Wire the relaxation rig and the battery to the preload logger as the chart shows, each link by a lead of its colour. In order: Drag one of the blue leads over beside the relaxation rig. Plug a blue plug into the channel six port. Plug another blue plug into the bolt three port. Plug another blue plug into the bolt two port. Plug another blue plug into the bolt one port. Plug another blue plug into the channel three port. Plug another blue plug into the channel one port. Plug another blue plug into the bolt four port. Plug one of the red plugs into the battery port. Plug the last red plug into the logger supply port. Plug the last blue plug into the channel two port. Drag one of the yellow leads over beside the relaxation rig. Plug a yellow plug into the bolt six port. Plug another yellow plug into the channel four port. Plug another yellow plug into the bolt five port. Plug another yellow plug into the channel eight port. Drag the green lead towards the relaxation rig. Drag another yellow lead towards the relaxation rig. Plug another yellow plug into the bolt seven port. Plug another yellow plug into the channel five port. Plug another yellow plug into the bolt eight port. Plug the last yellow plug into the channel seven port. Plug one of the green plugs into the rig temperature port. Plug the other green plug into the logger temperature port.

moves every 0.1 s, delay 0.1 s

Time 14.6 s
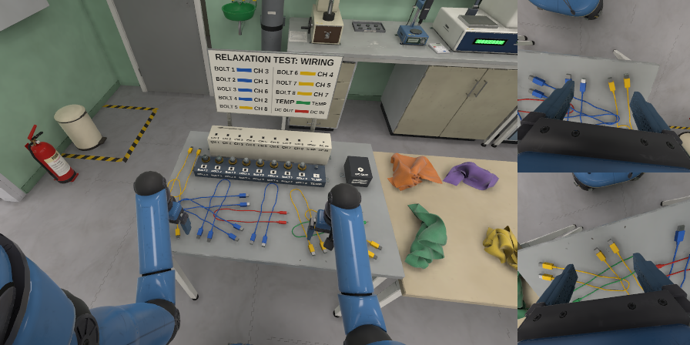C550 R553690340500600500402500520094e554651263 L429690350500600500402500520094e445654275 E511550

hold
R500505501500504500500 L502498502502505500500
R501513503500510500500 L506496506504512500500
R503523505500516500500 L511493510507521500500
R504532508500523500460 L515489514509529500460
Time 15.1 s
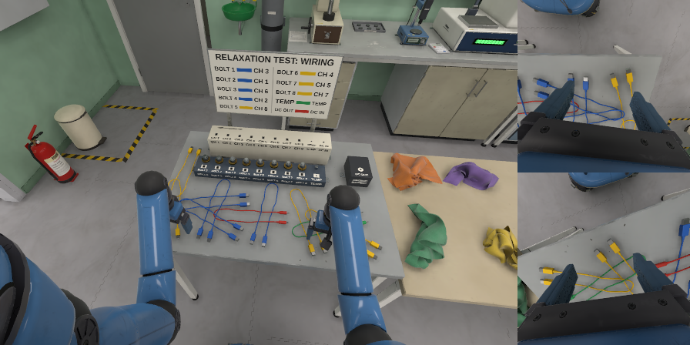C550 R554694341500600500405500530094e555651263 L431688352500600504405499532094e445654275 E511550

R504532508500524500460 L517486516510534500460
R503527506500520500464 L517484516510535501460
R502517504501513500500 L517485515510535501500
R501506501 L517484514509535501500
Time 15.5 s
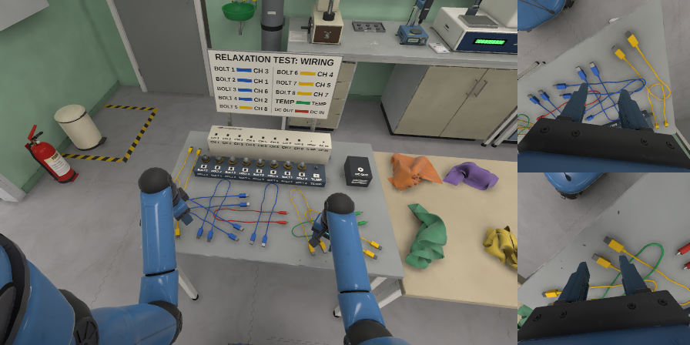C550 R555707344500600499419500559045e555651264 L438682359505598518434490574044e446654275 E511550

L517484513510535502500
R500499499500500500500 L518484513511535502500
L518484513511535502500
R500500500 L518484513511535502500
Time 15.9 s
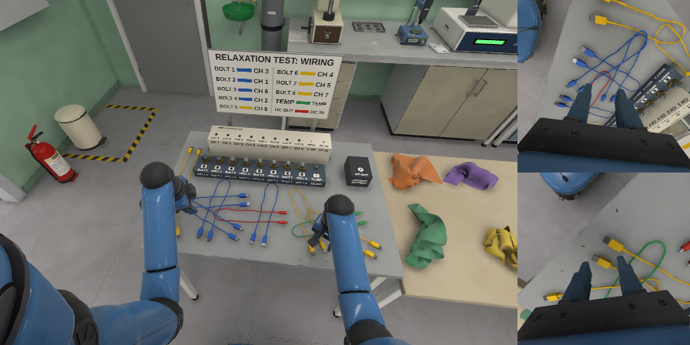C550 R555707344500600500420500561044e555651264 L447675365515595527482475595040e446653277 E511550

L519484512511535502500
L519484512511534503500
L518483511512534503500
L518483510513534503500
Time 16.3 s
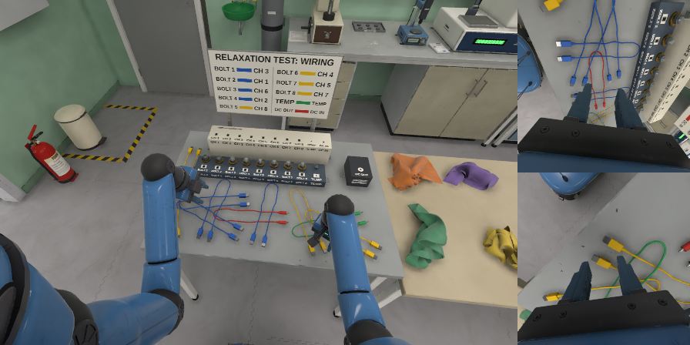C550 R555707344500600500420500561044e555651264 L455668371527591532533460586040e446652281 E511550

L516485509512530502500
L513488507510524502500
L508493504507515501500
L503497502503506500500
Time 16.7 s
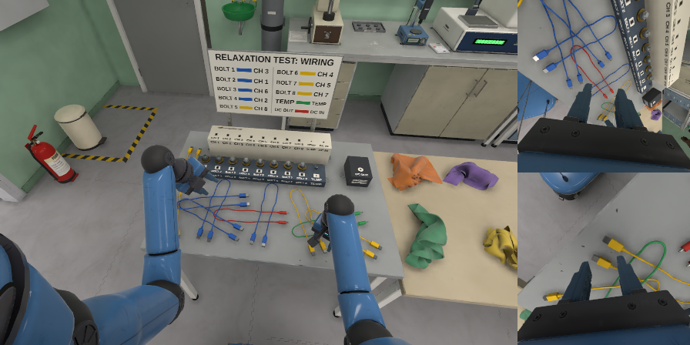C550 R555707344500600500420500561044e555651264 L461663374537587533563450559040e446651285 E511550

hold
hold
hold
R500497500 L500497500
R500490500e500491500 L500490500e500491501
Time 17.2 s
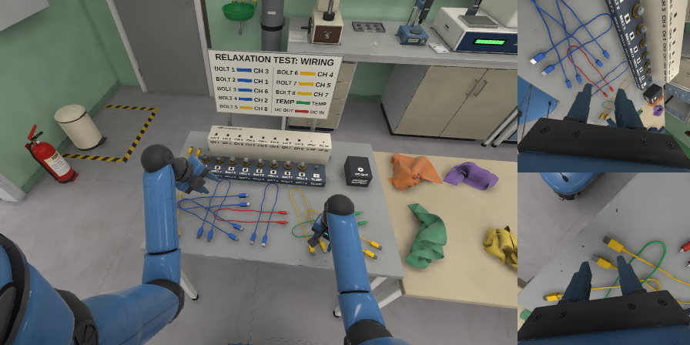C550 R555707344500600500420500561044e555651264 L462662375539586533566449555040e446651286 E511550

R500483500e500482500 L500483500e500482500
R500481500e500478500 L500481499e500479499
R500485499e500483500 L500485498e500483499
R500491499e500491500 L500491499e500491500
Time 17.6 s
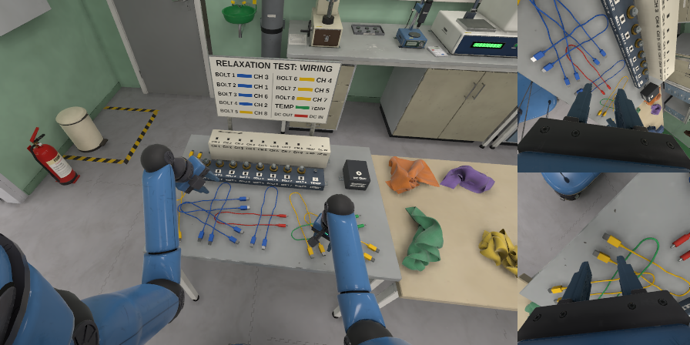C550 R555707344500600500420500561044e555652264 L462662374539586533566449555040e446652286 E511550

hold
hold
R500500501
hold
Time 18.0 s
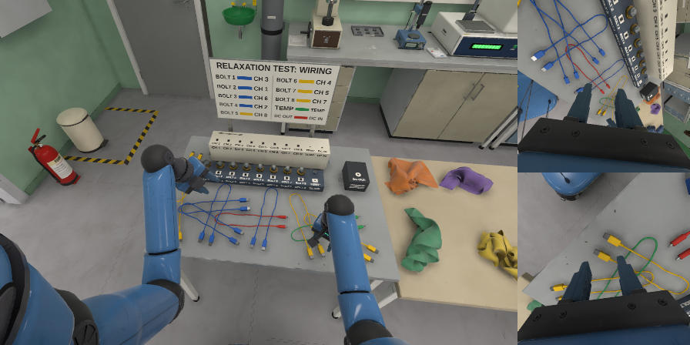C550 R555707344500600500420500561044e555651264 L462662374539586533566449555040e446651286 E511550

hold
B502502504
B506507514
B512512525
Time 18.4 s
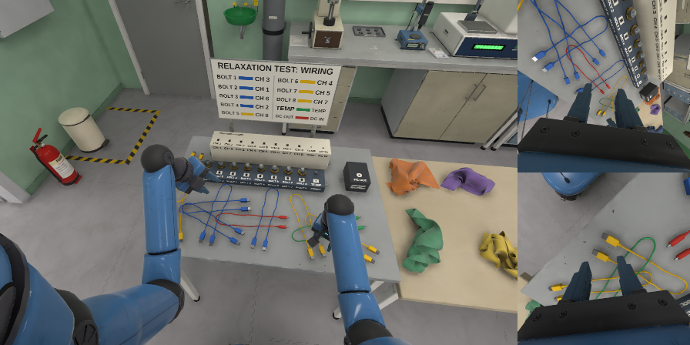C550 R555707345500600500420500561044e555651264 L461662375539586533566449555040e446651286 E511550

L497502503 B517518535
B521523544
B524528553
B527531560
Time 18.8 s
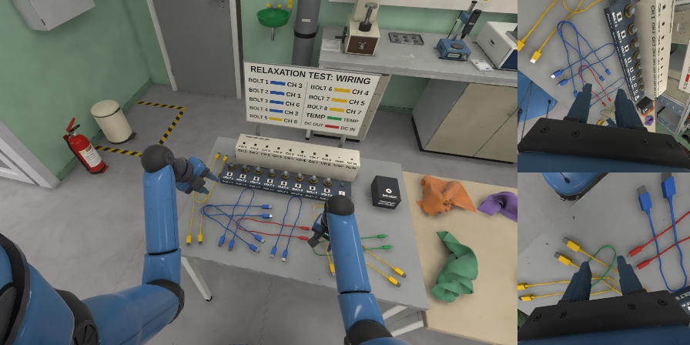C550 R555708344500600500420500561044e556651261 L461662375539586533566449555040e448651285 E511550

B529533566
B530535570
B530536571
B531537570
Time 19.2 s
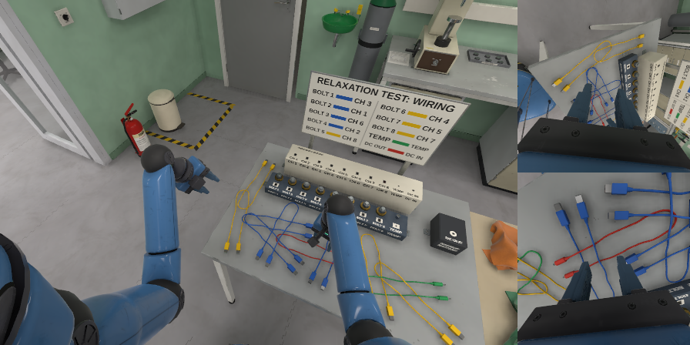C550 R555707344500600500420500561044e557651261 L462662375539586533566449555040e449651285 E511550

B530536569
B529533565
B526530559
B523526553
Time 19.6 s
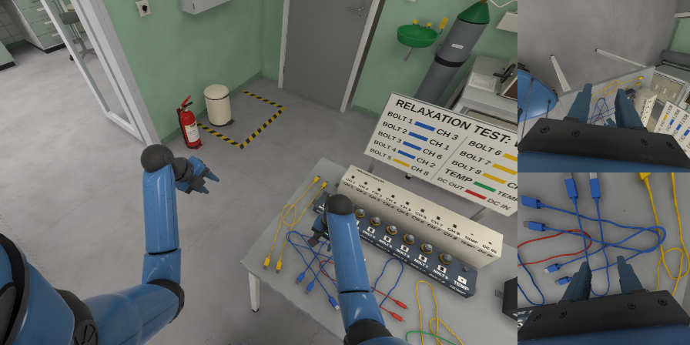C550 R556708344500600500420500561044e558651260 L462662374539586533566449555040e449651284 E511550

B520522545
B516517534
B511512523
B506506513
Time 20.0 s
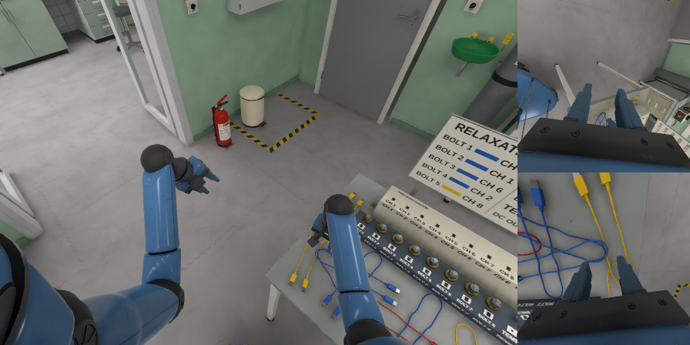C550 R556707344500600500420500561044e557651263 L462662374539586533566449555040e448651285 E511550

L502498498500500501500
L503498497
hold
hold
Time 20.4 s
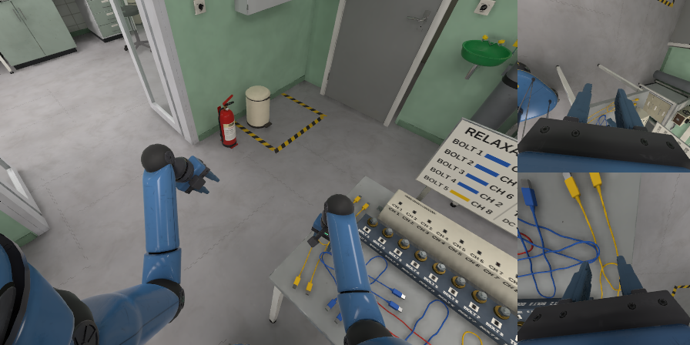C550 R555707344500600500420500561044e555651264 L462662374539586533567449555040e446651286 E511550

hold
hold
hold
hold
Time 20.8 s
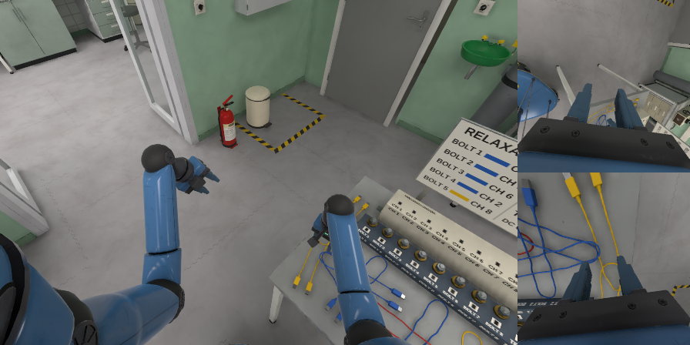C550 R555707344500600500420500561044e555651264 L462662374539586533567449555040e446651286 E511550

hold
E498500
E482501
E453503
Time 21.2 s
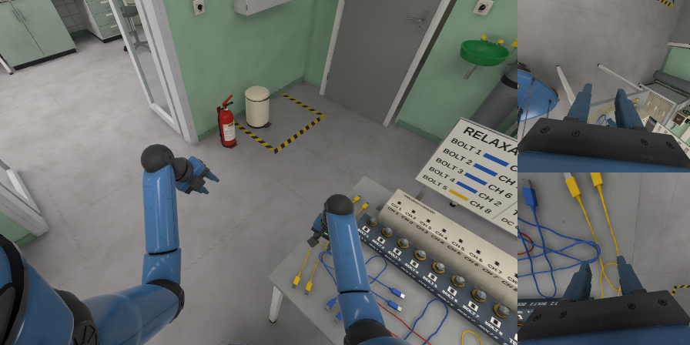C550 R554707345500600500420500560044e554651265 L461662374538586533566449555040e445651286 E511550

E419505
E392506
E381507
E388506
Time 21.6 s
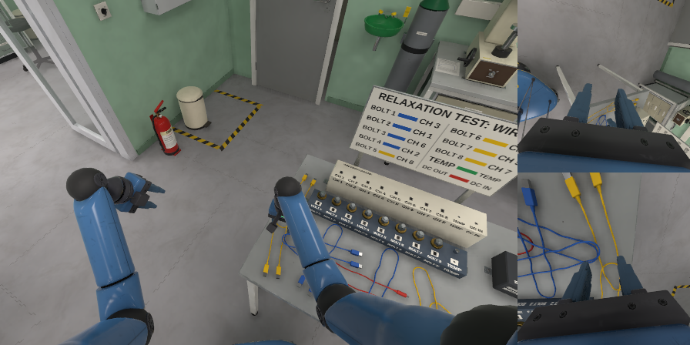C551 R512707357500600500404500529044e540650282 L414662352525586544543449575040e431650264 E491551

E413505
E448503
hold
hold
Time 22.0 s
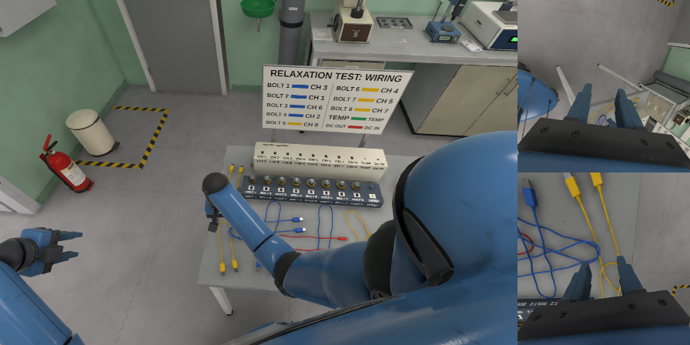C552 R467707354500600500400500493044e520650293 L377661315507586550514449585040e424650238 E470552

hold
hold
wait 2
R499504501500505500500
R498509502500509500500
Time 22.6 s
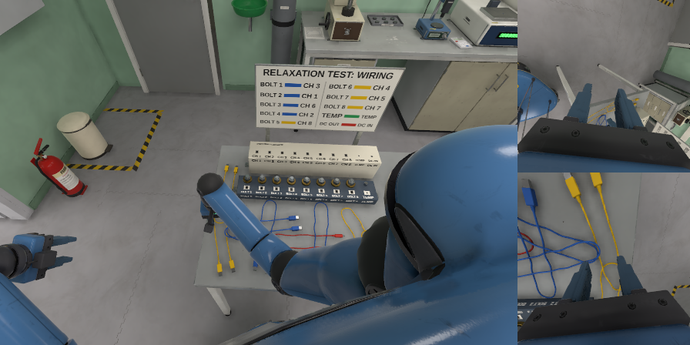C552 R465707353500600500400500491044e519650294 L376661313507586550513449585040e424650237 E469552

R498509502500509500500
R498507501500508500500
hold
R500501500
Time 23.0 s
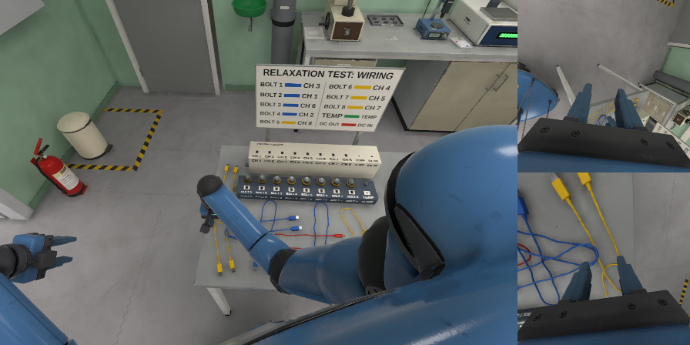C552 R465710354500600500400500505044e518650295 L376661313507586550513449585040e424650237 E469552

hold
hold
R503500499500493500500
R507500499500483500500
R511501498500473500500
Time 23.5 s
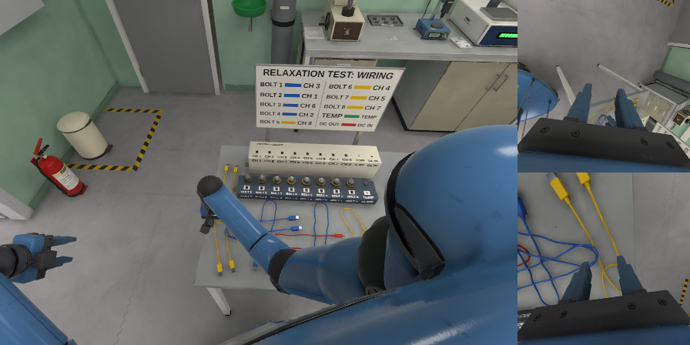C552 R465711354500600500400500501044e518650294 L376661313507586550513449585040e424650237 E469552

R513502497500466500492
R514502497500463500500
R515502497500463500500
R515501497500463500500
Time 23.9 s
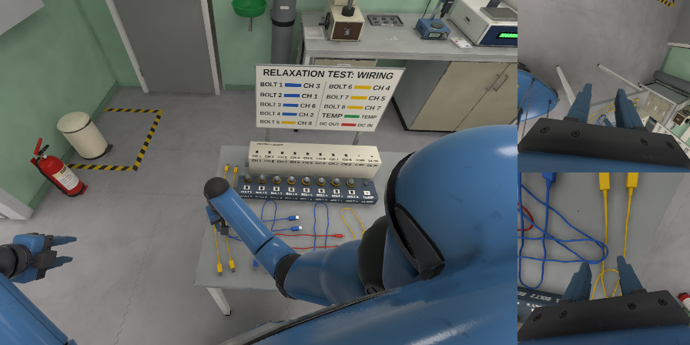C552 R470712353500600500411500454044e522651292 L376661313507586550513449585040e424650237 E469552

R515501497500462500500
R515502497500462500500
R515502497500462500500
R514501497500463500500
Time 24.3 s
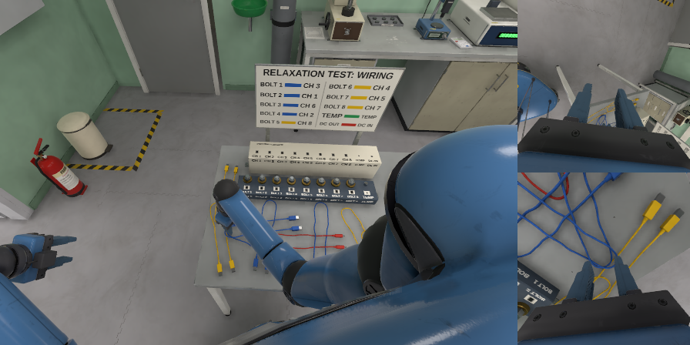C552 R477712352500600500451500413036e526653288 L376661313507586550513449585040e424650237 E469552

R514501497500464500500
R513502497500467500500
R511501498500472500500
R508500498500479500500
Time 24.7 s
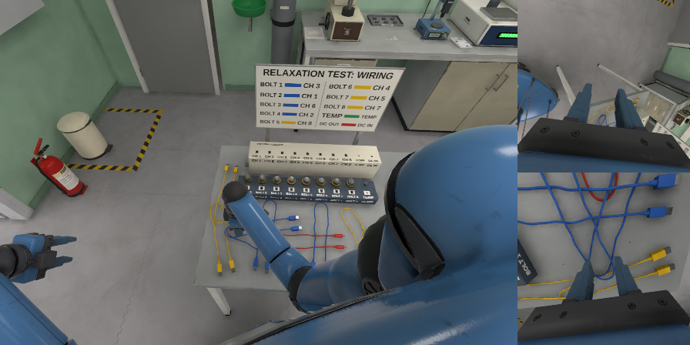C552 R483713350499600500503500400036e529654285 L376661313507586550513449585040e424650237 E469552

R506500498501486500500
R503500499501492500500
hold
hold
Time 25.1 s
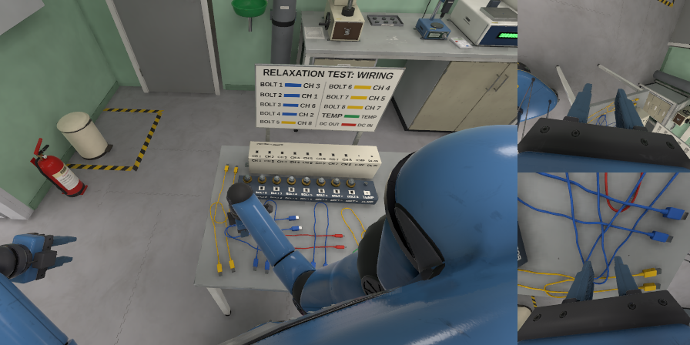C552 R486713350499600500526500403036e531654283 L376661313507586550513449585040e424650237 E469552

R501513500499497499479
R503525500499495499500
R503526500500496499500
R501521500
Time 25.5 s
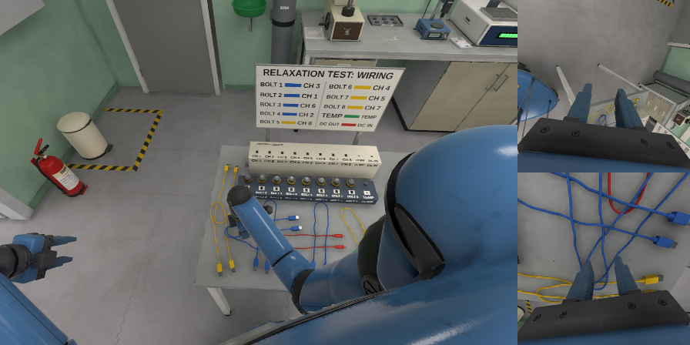C552 R486719350500600499531499405032e531654284 L376661313507586550513449585040e424650237 E469552

R500516500
R500511499
R500505499
hold
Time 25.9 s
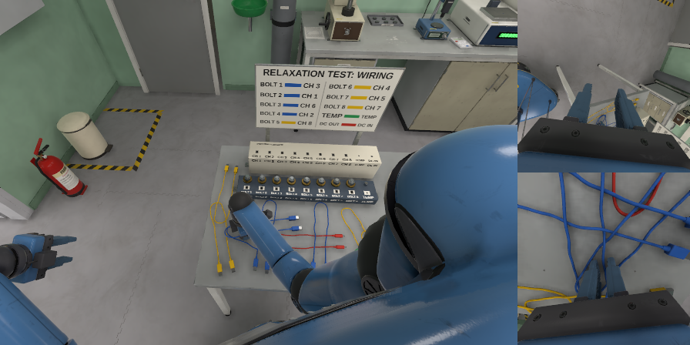C552 R487726350501600500532499405015e530654285 L376661313507586550513449585040e424650237 E469552

R500502500500500500485
hold
hold
hold
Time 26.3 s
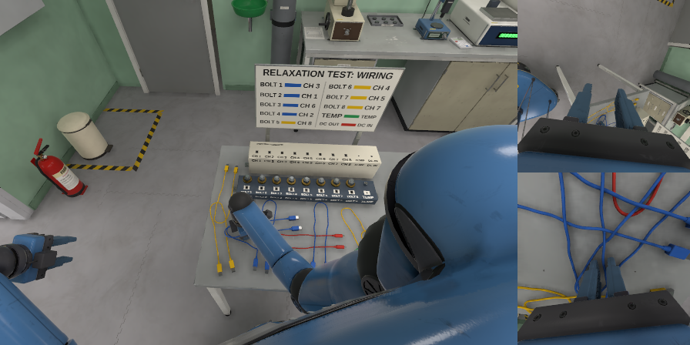C552 R486727350501600500532499405010e530654285 L376661313507586550513449585040e424650237 E469552

hold
hold
hold
hold
R500486500
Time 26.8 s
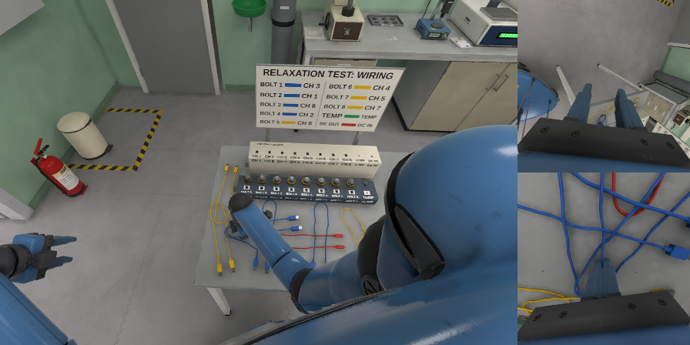C552 R487727350501600500532499405003e530654285 L376661313507586550513449585040e424650237 E469552

R501470501501500501500
R502455505505500502500
R504443508511500504500
R505438509515500505500
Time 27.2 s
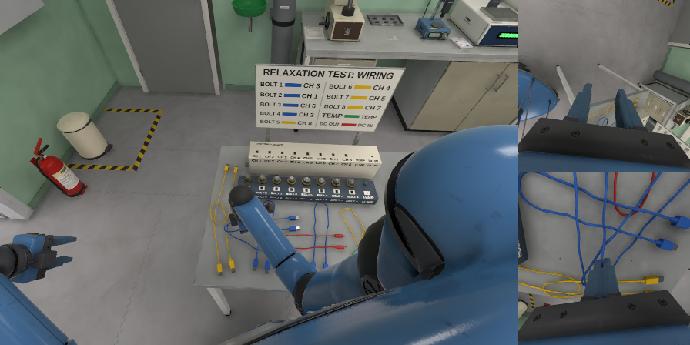C552 R487715351499600504532504405003e532654282 L376661313507586550513449585040e424650236 E469552

R505437510518501506500
R505438510520501507500
R505438510522500507500
R504437511523501507500
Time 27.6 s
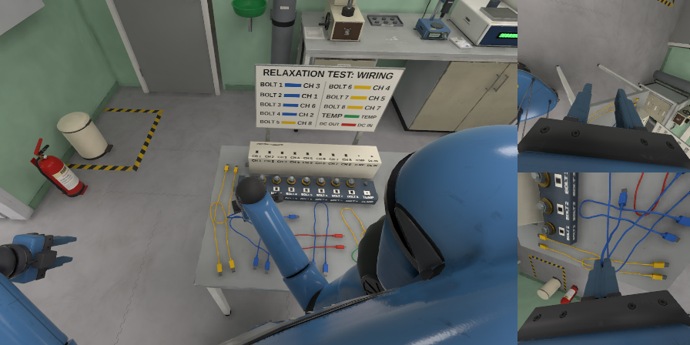C552 R489684356488593534529536411003e537655274 L376661313507586550513449585040e424650237 E469552

R503437510524502506500
R503436508525502504500
R503437507525503501500
R501442505525504497500
